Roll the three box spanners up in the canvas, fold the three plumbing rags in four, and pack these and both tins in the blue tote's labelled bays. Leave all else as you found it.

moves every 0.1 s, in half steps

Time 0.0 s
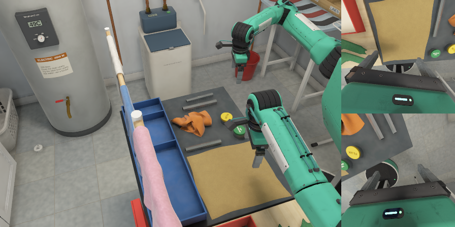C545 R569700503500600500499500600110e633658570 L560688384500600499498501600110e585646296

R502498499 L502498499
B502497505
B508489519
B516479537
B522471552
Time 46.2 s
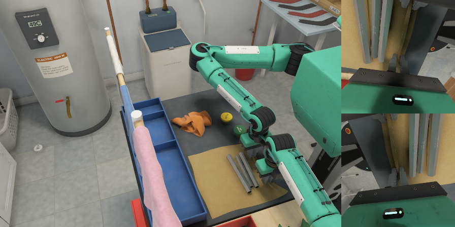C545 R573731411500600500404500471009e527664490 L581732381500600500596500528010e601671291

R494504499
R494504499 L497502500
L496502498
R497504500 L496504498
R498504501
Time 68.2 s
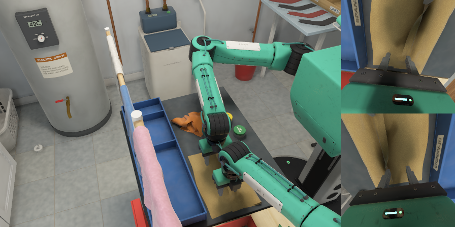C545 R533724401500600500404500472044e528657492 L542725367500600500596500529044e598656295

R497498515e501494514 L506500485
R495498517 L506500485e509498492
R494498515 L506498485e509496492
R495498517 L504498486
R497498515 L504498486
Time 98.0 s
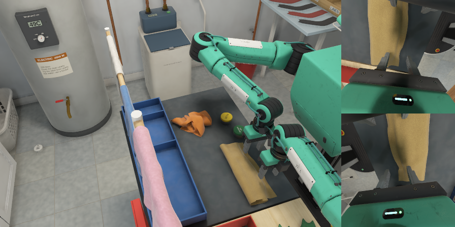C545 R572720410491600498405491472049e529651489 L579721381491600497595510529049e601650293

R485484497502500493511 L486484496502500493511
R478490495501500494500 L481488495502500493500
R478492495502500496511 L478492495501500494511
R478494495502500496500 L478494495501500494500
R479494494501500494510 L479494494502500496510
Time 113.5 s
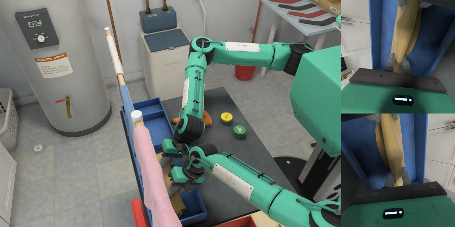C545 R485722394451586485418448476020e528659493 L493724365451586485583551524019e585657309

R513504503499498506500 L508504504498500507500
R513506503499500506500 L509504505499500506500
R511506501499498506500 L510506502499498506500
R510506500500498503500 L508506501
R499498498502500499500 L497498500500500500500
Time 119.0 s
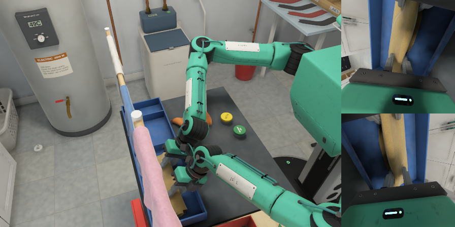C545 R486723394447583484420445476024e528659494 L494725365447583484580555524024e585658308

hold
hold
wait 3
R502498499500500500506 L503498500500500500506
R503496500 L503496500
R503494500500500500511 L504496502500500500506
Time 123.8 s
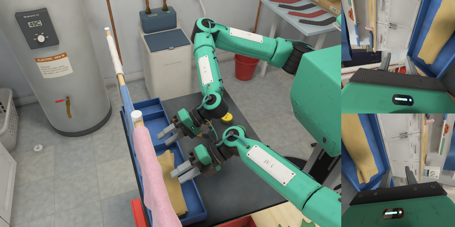C545 R486685397416547474455412486040e532644503 L497686359415546474544589514042e596644299

R486470501489500534500 L492470486489500534500e505510491
R486472501489500534500 L492472486491500533500
R488472502489500534500 L491472489491500533497
R490472500489500534500e496512495 L494474489489498534500
R490474500489500534497 L494472489489498534500
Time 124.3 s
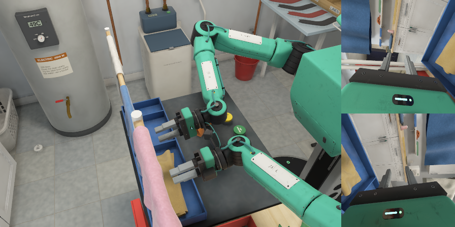C545 R482678397406516471485401496040e531647504 L494679355405515471514599505039e597648297

R493474501491500533500 L495472491489500534500
R494474502491500533500 L496474488489500534500
R494472502489500534500 L497472490491500533500e494518502
R493472501489500534500 L495472491491500533497e493516503
R493474503489500534500 L497472493489500534500e489518506
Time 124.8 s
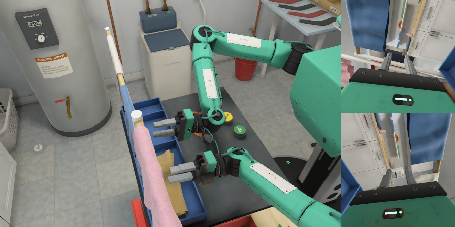C545 R480671397406483471516401505037e530651502 L492672353406483472484599496036e596653297

R494474502490500536497 L498474491489498534497e488520507
R497472503490500536500 L498474491489498534500e488520507
R497472503489500534500 L499474493490500536500e488524507
R497472503489500534500 L501472492490500536500e486516511
R497474503491500533500 L501474492491500533500e488516510
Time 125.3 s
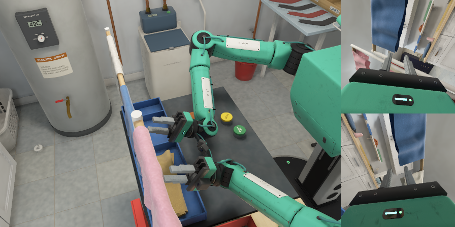C545 R478664398416452474546412514034e529655499 L492666350416452474453587487034e594657298

R497474503491500533500 L499472493491500533500e486518511
R498476504490500532497 L502476493490498532497e484520513
R500482503492500525500 L502484496492498525500e484510515
R501488502495500517500 L503490497495500517500e489506512
Le497508503
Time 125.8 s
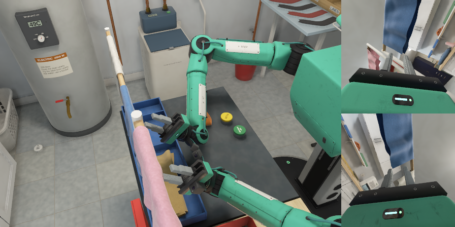C545 R477660398429433478564426520031e528658495 L492661349429433478436574481031e591660301

L503494500
hold
hold
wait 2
R500496500 L500496500
R497494500 L497496497
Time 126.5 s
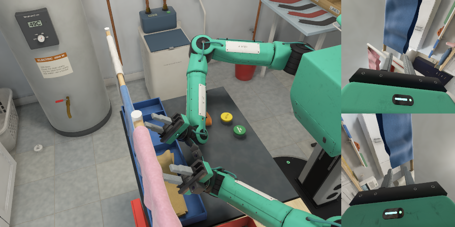C545 R477660398429433478564425520031e528658494 L491661349429433478436574481031e591660301

R492492496498500501500 L493494495498500501500
R488490494 L491492495
R485490494500500503500 L488490494500500503500
R485490494 L488490494
R485492494 L486492496
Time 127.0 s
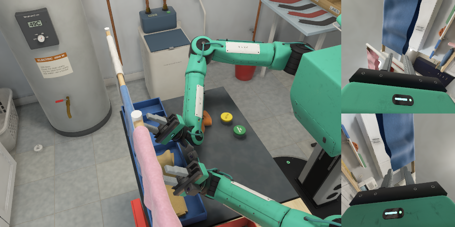C545 R473658396430432478565427520031e528658493 L488659347430432478435573481031e590660302

R485492494 L485492494
R485492494e500498487 L485492494e492498509
R485492494e500496487 L485492497e490494513
R486490496e500498487 L486490498
R486490498 L487490497
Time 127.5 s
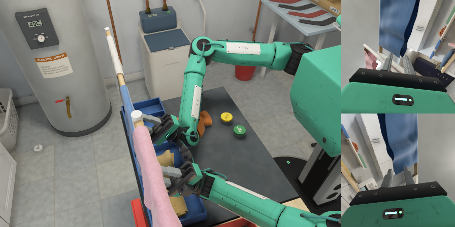C545 R468656395430432478565427520031e528657490 L483657346430432478434573481031e589659303

R492484499 L492484496
R496480498 L496480498
R500478500 L500478500
R498478501 L500480500
R498484501 L500484500
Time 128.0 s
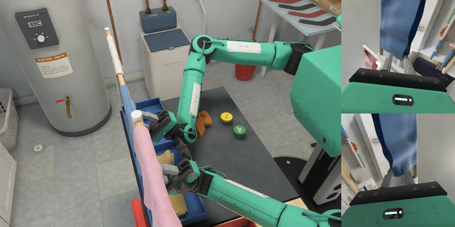C545 R467651394430432478565427520031e528655490 L482653345430432478435573481031e589658304

R500488500500500500497 L500488500
R503494500500500500509 L503492500
hold
hold
hold
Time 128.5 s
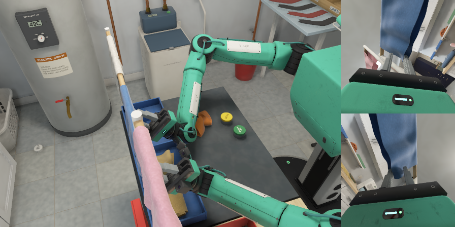C545 R467650394430432478565426520030e528655490 L482652345430432478435573481031e589657303

R501498502
hold
hold
hold
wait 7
R503500500500500503500 L501500502500500503500
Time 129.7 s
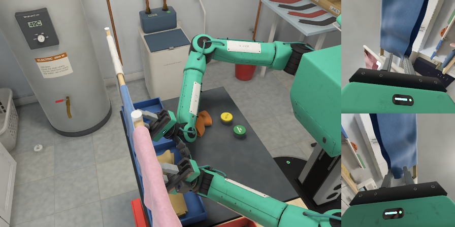C545 R467650394430432478565427520030e528655491 L482652345430432478434573481031e589657303

R503502503498500504497 L501502502498500504497
R503506503498500507508 L501506502498500507500
R503510503498500510500 L503508500498500507500
R501512502498498510500 L503510500496500508500
R501510502498498510497 L503510500496500511500
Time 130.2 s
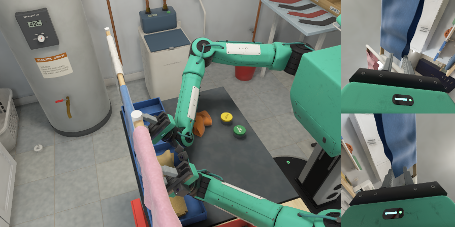C545 R467653395435427479570432522028e528658489 L482655345435427480430568479028e588660305

R501506502496500514500e499514480 L501508502496500514500
R503504500494500518497 L501504502495500517496
R503502500494500518500 L502502499495498519500
R503500500494500518497 L501502502495500519494e477516529
R501498502494500518500 L501498502495500519500
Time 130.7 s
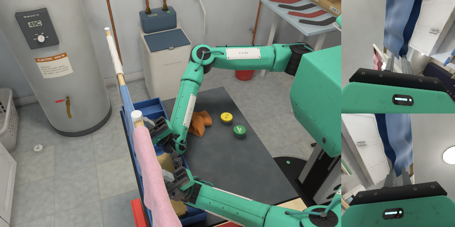C545 R466654394447417483579445525021e528662484 L481656345448416484420555476021e584664309

R501496502495500517500e500516472 L503492500495500517500
R501490502 L502488499
R503486500500500503497 L502486499500500503497
R501486502 L501488502
R501490502 L501492502
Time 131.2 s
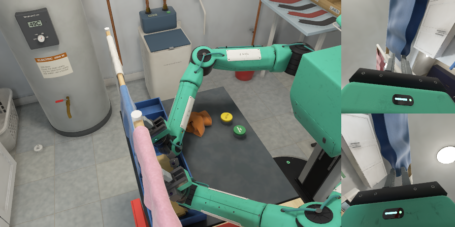C545 R466652394452414485583450526018e528662481 L481654345453413485417550475018e582664311

L501496502
hold
hold
hold
hold
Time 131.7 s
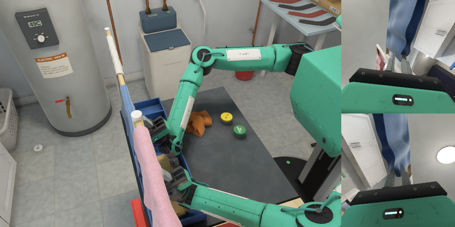C545 R466652394452414484582450526018e528662481 L481654345453413485417550476018e582664311

L503496503
hold
hold
L503498500
hold
hold
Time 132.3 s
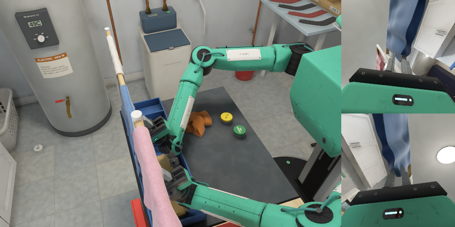C545 R466652394452414484582450526018e528662481 L481653345453413485417550476018e582664311

hold
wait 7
R500498500498500501504 L501498502500500500503
hold
R500498500500500500503 L500498500
R498498501
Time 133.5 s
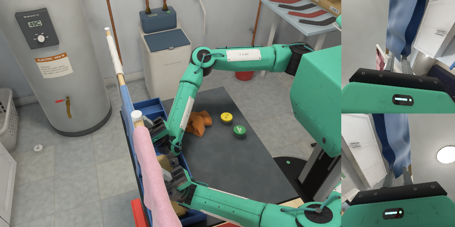C545 R466652394452413485583450526025e528663481 L481653345453413485417550475021e582664312

R498498501500500500503 L501498502500500500503
L501498502
R500498500
R500498500
hold
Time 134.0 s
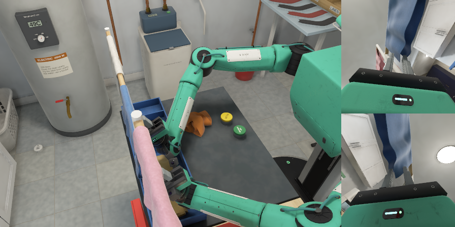C545 R465652394452413485583450526028e528663480 L480653345452413485417550476024e582664312

L500498500
hold
hold
hold
R500496500 L503494500
R500494500500500500493 L501492502498500501494
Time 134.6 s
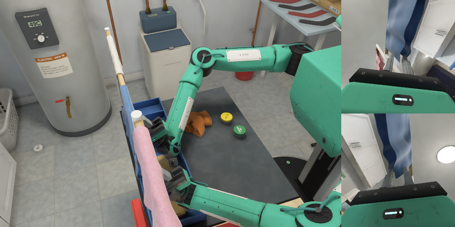C545 R464652394452413485583450526025e528663480 L480653345453413485417550475024e582664312

L501496502
R504498502500500500490 L503500500500500500488
R504502502500500500490 L506502501
R504502502500500500496 L506502501500500500496
R504502502
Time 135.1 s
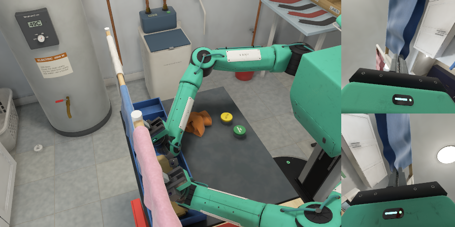C545 R465652394452414485582450526004e528663480 L480654345453413485417550475004e582664312

hold
hold
R503498503500500500495 L504498502500500500495
hold
hold
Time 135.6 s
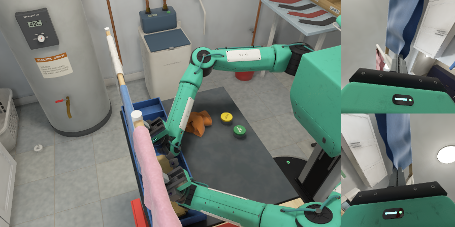C545 R465653394452414485582450526002e528663481 L481654345453413485417550475002e582664312

L501498502
hold
hold
hold
hold
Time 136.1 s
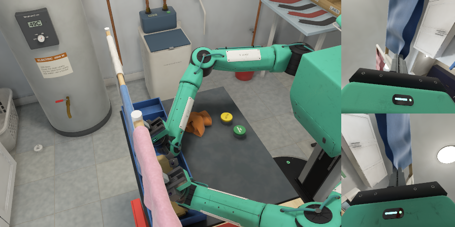C545 R465653394452414485582450526002e528663481 L481654345453413485417550475002e582664312

R503498500
hold
R506498501 L506498501500500497500
R510498502502500496500 L511498504501500494500
R519498508504500489500 L521498506502500490500
R530498512506502482500e500480531 L530496509505500483500
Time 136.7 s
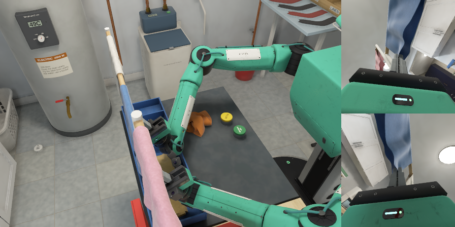C545 R467653395449416484580446525002e528662483 L482654345449416484419554476002e584663309

R537498511505500478500e502474537 L537496511506500479500
R540498511507500477500 L540498511507500477500
R540500511507500477500 L540500511507500477500
R540498511507500477500 L538498513507500477500
R540498511507500477500 L540498514507502477500e525480477
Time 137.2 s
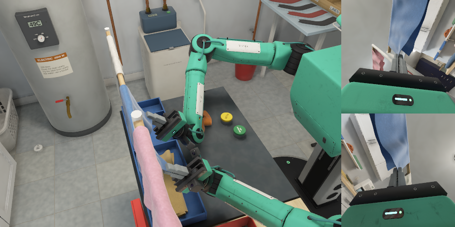C545 R477653397432430479567429521002e528656494 L492654348432430479433571480002e592658300

R538496513506500479500 L541496513506502479500e523476481
R540494514506500482500e506478526 L541494513505500481500
R540494514506500482500e506480523 L540494511505500481500
R540494511505500481500e505484519 L540494511506500482500
R540494511505500481500e505488519 L541494513505500483500
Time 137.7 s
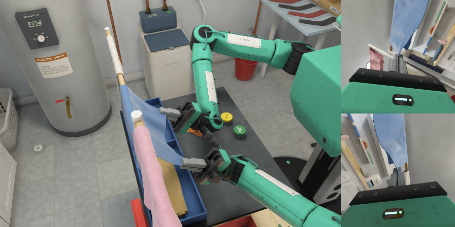C545 R487653401420445475552416516002e530650502 L503654351420445476447583485002e599652295

R540492514505500483500e507484518 L541492513505500483500
R540490514505500483500 L541492513506500482500
R541490513506500482500 L541490513506500482500
R541492513506500482500 L541492513505500483500
R540492514506502482500 L541494513505500483500
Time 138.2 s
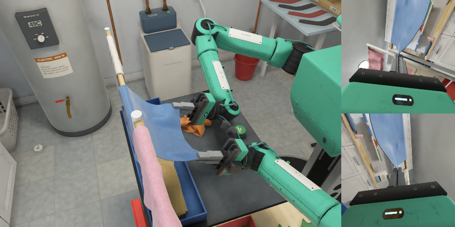C545 R498651404413460472538408512002e532646507 L513652354412460473461592489002e604648291

R538492513505502483500e506482508 L540492511506500482500
R540492511505500481500 L541492513505500481500
R543492512506500479500 L541492513505500481500e515476496
R543494515506500479500 L541492513506500479500
R540492514505500481500 L541494513506500479500
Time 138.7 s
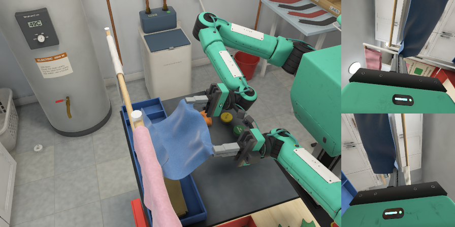C545 R508649407407478470521402506002e534641510 L524651358407477472478597494002e609643289

R541492513505500481500 L541496513506500479500
R543494512506500479500 L541494513506500479500
R543494512506500479500e507478502 L543494515506500479500e513476500
R541494513505502478500 L543496515506500479500e513474500
R540498514507502477500 L541498513505500478500
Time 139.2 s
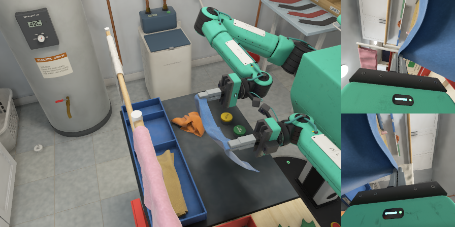C545 R519648411405498470502400501002e536636512 L535650361404497471497600500002e612637289

R538500513508500475500 L537498511507500474500
R537500511509500472500 L536500512509500472500
R537502511509500472500 L537502511507500474500
R537502511507500474500 L537502511507500474500
R536502512507500474500e507484502 L537502511509500472500
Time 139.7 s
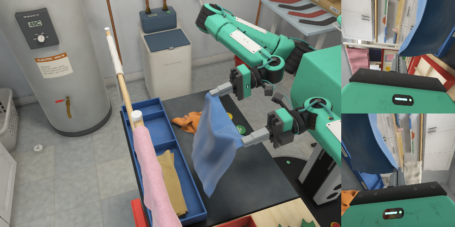C545 R528649414407520471481402494002e537633512 L544650364406520472519598506002e615632289

R534502511509500472500 L536504512509500472500
R534504511509500472500e508482501 L534504511509500472500
R533506509509500472500e515472506 L532506510509500472500
R533506509509500472500e516470507 L532508510509500472500e510486502
R534508511509500472500e515474509 L534510511507500474500
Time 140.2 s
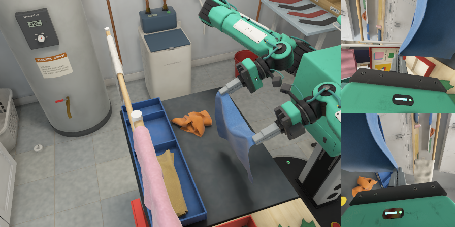C545 R538651416416547474455412485002e540626513 L553652367416547475545588515002e617628290

R536512512507500474500e518472509 L537514511507500474500
R536516512507500474500e515478509 L536518512509500472500
R533520512509500472500e505494503 L532520510509500472500
R526518507508500475500 L525518508507500477500
R517514505505500483500 L517512505505500483500
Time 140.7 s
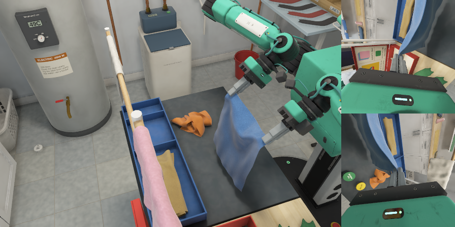C545 R546655419430568478436426479002e543621514 L561657369429567479564574520002e618627291

R510508502502500490500 L510506502502500490500
hold
R504498502
hold
hold
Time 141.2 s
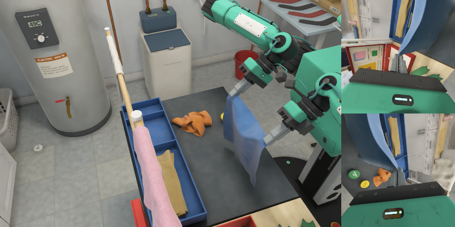C545 R547657419433571479433429478002e543622514 L562658369432571480567571521002e618627290

hold
hold
hold
hold
hold
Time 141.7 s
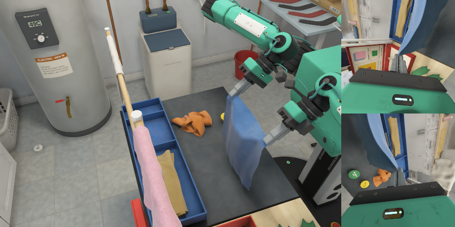C545 R547657419433571479433429478002e543622514 L562658369432570480567571521002e618627290

hold
hold
hold
hold
hold
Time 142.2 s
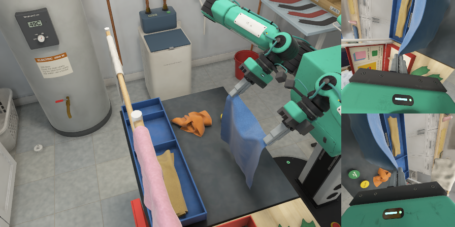C545 R547657419433571479433429478002e543622514 L562658369432570480567571521002e618627290

hold
hold
hold
hold
hold
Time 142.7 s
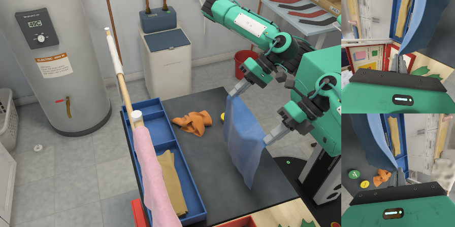C545 R547657419433571479433429478002e543622514 L562658369432570480567571521002e618627290

hold
hold
hold
hold
hold
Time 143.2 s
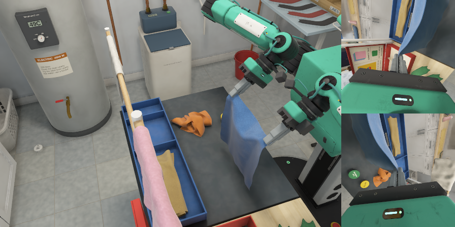C545 R547657419433571479433429478002e543622514 L562658369432570480567571521002e618627290

hold
hold
hold
hold
hold
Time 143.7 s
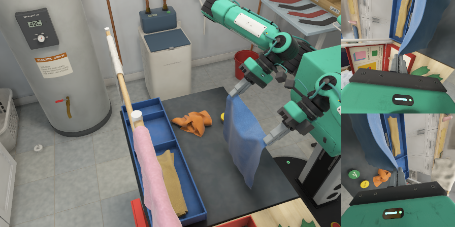C545 R547657419433571479433429478002e543622514 L562658369432570480567571521002e618627290

hold
hold
hold
hold
hold
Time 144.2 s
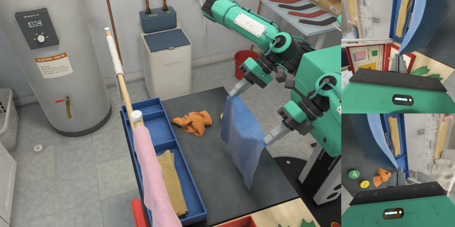C545 R547657419433571479433429478002e543622514 L562658369432570480567571521002e618627290

hold
hold
hold
hold
hold
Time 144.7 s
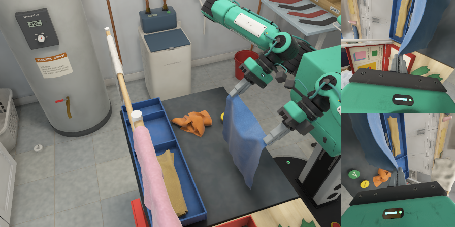C545 R547657419433571479433429478002e543622514 L562658369432570480567571521002e618627290

hold
hold
hold
hold
hold
